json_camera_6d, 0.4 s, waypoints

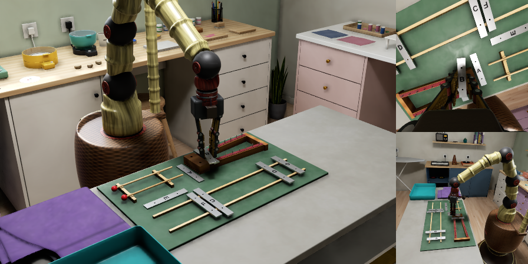R 30 57 1505, 2 91 42, -96 14 -26, 21. Base. Camera 789, -1 -90 -44
{"arm": {"position": [0.030, 0.057, 1.505], "rotation": [0.290, 0.402, -0.869, -0.957, 0.138, -0.256], "gripper": 0.021}, "base": [0.000, 0.000, 0.000]}

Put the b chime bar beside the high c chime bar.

{"arm": {"position": [0.051, 0.040, 1.560], "rotation": [0.599, 0.345, -0.723, -0.801, 0.269, -0.535], "gripper": 0.013}, "base": [0.000, 0.000, 0.000]}
